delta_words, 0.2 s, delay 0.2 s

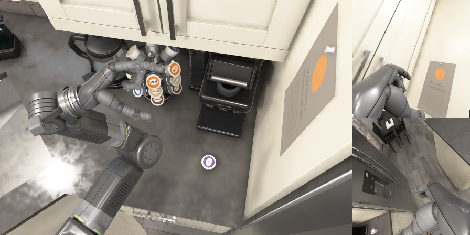R -106 588 -370, 27 54 80, 72 44 -54, 96, tips 15 -12 123, 21 106 124, 4 106 125, -13 107 122, -28 104 102. L -72 567 275, 96 15 -25, -28 63 -72, 54, tips 15 0 124, 15 -94 126, 6 -44 74, -10 -40 66, -21 -39 60. Camera 1161, -4 93 37, 100 5 0

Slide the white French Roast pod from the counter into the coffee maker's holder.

R right 2 down 1 near 1 L right 42 down 48 away 24 tipnear 16 ccw 9 tipright 4i500500500m500500500r500500500l500500500
